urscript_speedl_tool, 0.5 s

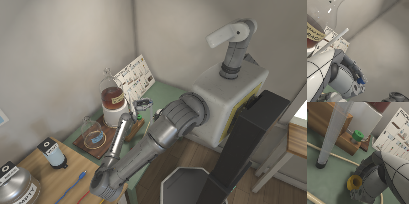R 48 1071 909, 0 100 -1, -84 0 55, 34, tips 14 24 134, 25 74 135, 7 74 135, -11 68 132. L -24 776 824, 89 0 45, 45 0 -89, 15, tips 15 -32 134, 25 -63 136, 6 -63 135, -11 -63 132. Base. Camera 1107, 0 69 73, 100 0 0

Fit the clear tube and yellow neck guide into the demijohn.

speedl(in_tool([0.002, 0.027, -0.108, 0.00, 0.00, -0.02]), a=5) # right
rq_move(207) # right
set_thumb([0.000, 0.000, 0.000]) # right
set_index([0.000, 0.000, 0.000]) # right
set_middle([0.000, 0.000, 0.000]) # right
set_ring([0.000, 0.000, 0.000]) # right
speedl(in_tool([0.107, -0.013, -0.011, 0.00, 0.00, 0.00]), a=5) # left
rq_move(254) # left
set_thumb([0.000, 0.000, 0.000]) # left
set_index([0.000, 0.000, 0.000]) # left
set_middle([0.000, 0.000, 0.000]) # left
set_ring([0.000, 0.000, 0.000]) # left
set_base([0.000, 0.000, 0.000])
